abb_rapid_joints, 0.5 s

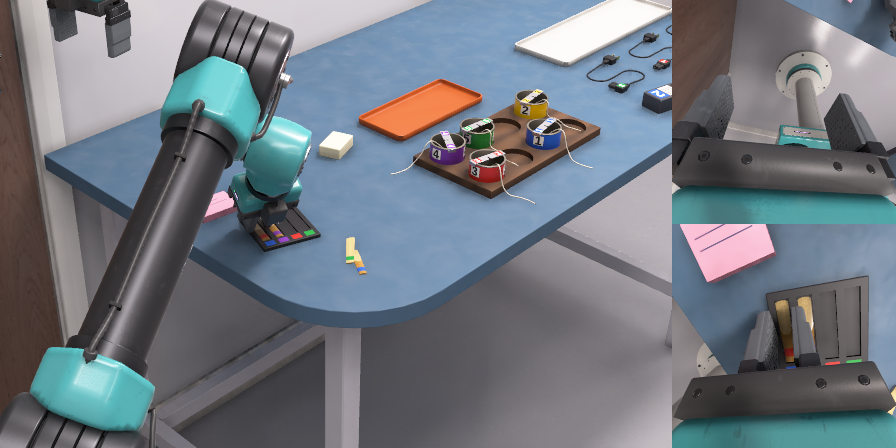R joints -23 61 85 1 18 140, 710 88 27, 26 44 -86, 86 -50 0, 18. L joints -7 25 92 -22 67 16, 620 307 302, 0 0 -100, 0 -100 0, 94. Camera -454 -813 943, 71 46 -53, 55 -84 1
T_ROB_R: MoveAbsJ [-23.0,60.7,85.4,0.7,17.7,139.8], vmax, fine, tool0;
T_ROB_R: g_MoveTo 17.9;
T_ROB_L: MoveAbsJ [-6.8,25.2,91.7,-21.7,67.1,16.0], vmax, fine, tool0;
T_ROB_L: g_MoveTo 94.0;

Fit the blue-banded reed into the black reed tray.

T_ROB_R: MoveAbsJ [-20.3,55.5,89.8,-3.1,17.6,144.8], vmax, fine, tool0;
T_ROB_R: g_MoveTo 20.9;
